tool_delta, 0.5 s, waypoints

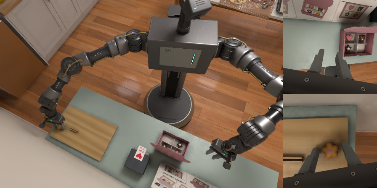R -631 1153 324, -7 95 -32, -98 0 22, 55. L 296 997 120, -35 93 -10, -77 -22 60, 28. Base. Camera 1181, -6 90 43, 100 7 0

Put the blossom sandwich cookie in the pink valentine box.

R499501501500500500496 L500500500
